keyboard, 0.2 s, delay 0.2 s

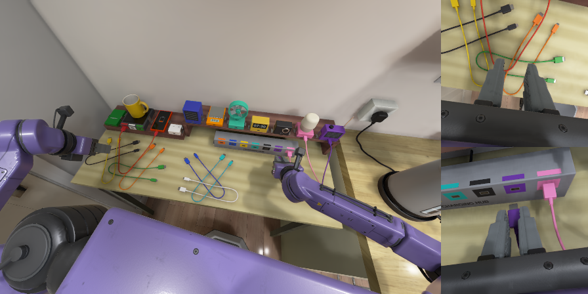R 246 610 328, 7 63 78, 100 0 -9, 16. L -407 482 304, 7 90 43, 99 0 -16, 28. Base. Head 16 57. Camera 679, 0 84 54, 100 0 0

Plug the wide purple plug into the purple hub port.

R> d1 f1 w1 x15
